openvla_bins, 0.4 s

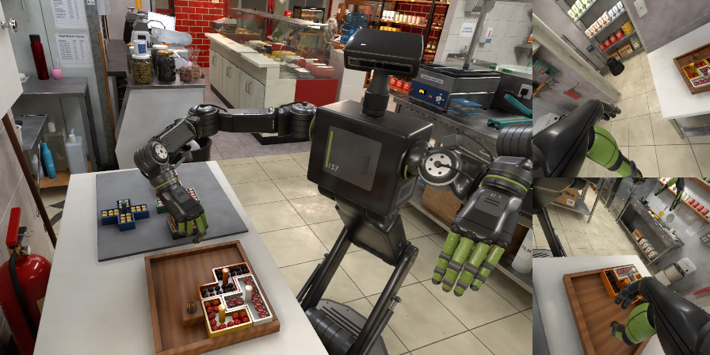R -196 148 919, -4 89 46, 83 29 -47, 29, tips 15 25 124, 24 69 126, 6 69 125, -10 40 66, -21 39 59. L 316 143 590, -7 88 47, 70 -29 65, 96, tips 15 12 123, 21 -106 124, 4 -106 125, -13 -107 122, -28 -104 102. Base. Camera 684, 7 -88 -46

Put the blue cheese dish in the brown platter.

56 96 178 125 197 165 77 128 128 128 128 128 128 128 128 128 128 128 128 128 128 128 128 128 128 128 128 128 255 128 128 128 128 128 128 128 128 128 128 128 128 128 128 128 128 128 128
